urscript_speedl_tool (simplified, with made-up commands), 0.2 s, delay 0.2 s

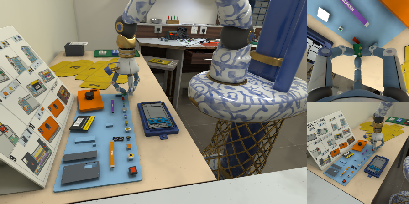R -88 332 686, 0 100 0, -37 0 93, 18, tips 0 -18 133, 14 9 133, -13 8 132. Base. Camera 360, 2 47 88, 100 -5 0

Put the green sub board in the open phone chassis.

speedl(in_tool([-0.016, -0.102, -0.011, -0.01, -0.03, -1.88]), a=5)
rq_move(250)
set_thumb([0.000, 0.000, 0.000])
set_index([0.000, 0.000, 0.000])
set_middle([0.000, 0.000, 0.000])
set_base([0.000, 0.000, 0.00])
